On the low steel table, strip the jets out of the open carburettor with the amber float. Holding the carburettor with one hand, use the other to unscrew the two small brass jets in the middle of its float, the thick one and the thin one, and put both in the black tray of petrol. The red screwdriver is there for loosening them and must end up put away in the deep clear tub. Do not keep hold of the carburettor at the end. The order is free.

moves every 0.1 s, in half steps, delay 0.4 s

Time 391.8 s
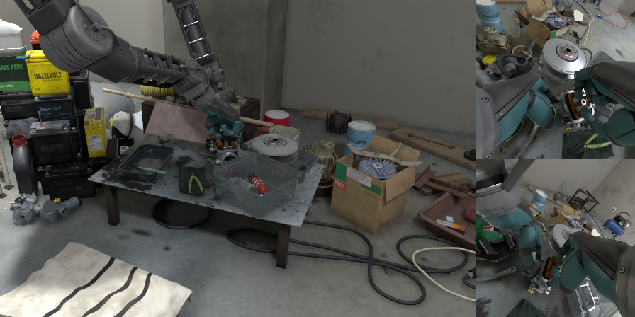C527 R493635538499600501600501502004t517533606i518561607m507543574r490540566e424549466 L492644548475566429412454489017t516476624i515433625m507455562r490457556e444525609

hold
hold
hold
hold
R501500503
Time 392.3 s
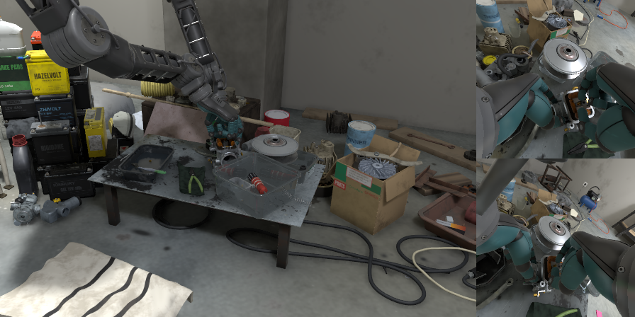C527 R492635538500600500598500479004t518533606i518561608m507543574r490540566e422550473 L492644549475566429412454489017t516476624i515433625m507455562r490457556e444525609

hold
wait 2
R500498500500516500500
R498496499500530500500t500504500i501495500e505494522
R496498503500522500500
R499502502t500504500e513492504
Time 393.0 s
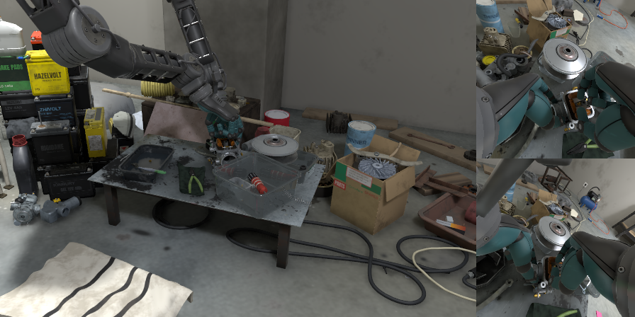C527 R492635539500600500598500479004t518533606i518561608m507543574r490540566e422550473 L492644548475566429412454489017t516476624i515433625m507455562r490457556e444525609

Ri500495500
R501502498
R497506501t500502500i500496500
R495508502500494500500t500502500i500497500e505498494
R495510502500464500500t500504500e512498461
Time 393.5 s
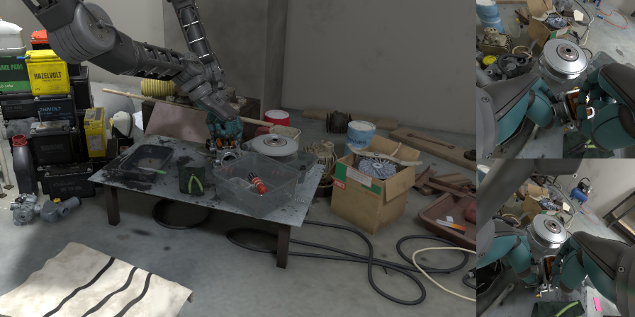C527 R492634539500600500594500465000t518537606i519555608m507543574r490540566e424548476 L492644549475566429412454489017t516476624i515433625m507455562r490457556e444525609

R496510500499430502500t500504500e517496430
R497510496499412502500t500502498i500499500e524490420
R496510496499408502500t500503498i500498500m500500499r500500499e532480427
R496510500499406502500m500500498r500500498e543468441
R496508504501408503500i500498500e554454458
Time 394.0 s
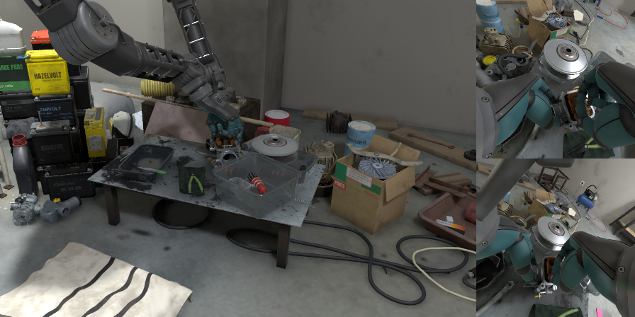C527 R493635539500600500599500490000t517539607i519551606m507543574r490540566e427548469 L492644549475566430412454489017t515476624i515433625m507455562r490457556e444525609

R496508503502422501500t501504498i501497500m500500498r500500498e558450477
R497508501502434501500t501505497m500500498r500500498
R497508501501442503500t501506497i500497500m500500498
R500504500499456502500t501506498i500496498m500501498r500501498
R501504498500472500500t501506497i500495497m500501498
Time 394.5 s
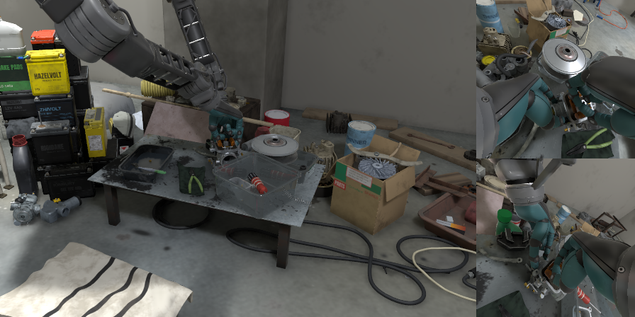C527 R493635539500600500577500564000t517539606i520550605m507543572r490540564e439538455 L492644548475566429412454489017t516476624i515433625m507455562r490457556e444525608

R498504499500482500500t500503499i500498499
R496504498500484500500
R502504496500484500500m500499501r500499501
R500506500500486500500
R503504499500486500500e526450569
